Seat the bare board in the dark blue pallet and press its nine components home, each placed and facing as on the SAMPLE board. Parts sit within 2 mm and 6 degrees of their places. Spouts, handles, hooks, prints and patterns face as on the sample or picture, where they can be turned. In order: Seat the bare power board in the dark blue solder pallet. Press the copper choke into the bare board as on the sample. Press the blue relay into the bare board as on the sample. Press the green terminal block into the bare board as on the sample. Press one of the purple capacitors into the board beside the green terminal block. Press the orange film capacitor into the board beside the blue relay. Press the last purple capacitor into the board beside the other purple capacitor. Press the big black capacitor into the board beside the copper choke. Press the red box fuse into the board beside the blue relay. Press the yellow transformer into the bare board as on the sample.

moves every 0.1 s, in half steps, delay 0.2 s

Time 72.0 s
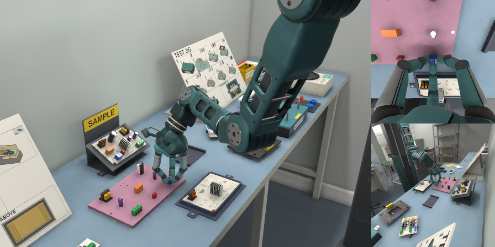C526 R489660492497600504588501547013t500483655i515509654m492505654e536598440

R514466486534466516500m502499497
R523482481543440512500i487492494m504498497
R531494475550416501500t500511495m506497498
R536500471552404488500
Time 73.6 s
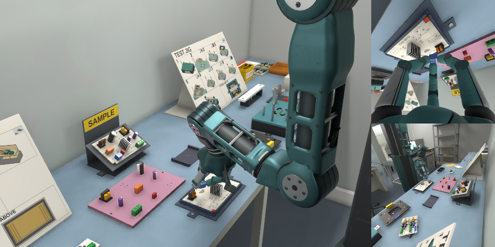C526 R513652472476589538403477492013t500484654i516509655m492504654e558604404

R518512488480448462500
R507522497472472471500
R500534503470490478500
R497540503470498483500
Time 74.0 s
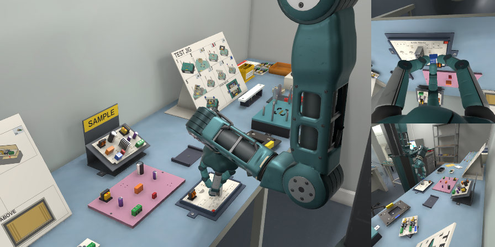C526 R518654469490598518411499454013t500484654i516509655m492504654e556604406

R498530501479500486500
R500516500485500491500
hold
hold
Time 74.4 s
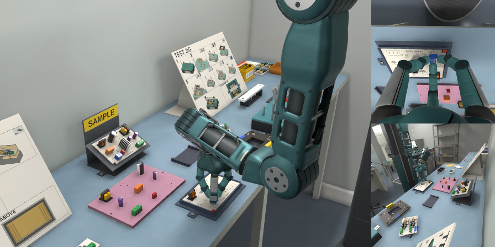C526 R518661469500600502412501453013t500484654i516509655m492504654e549605413

hold
hold
R503500500502506509500
R504498499505510516500
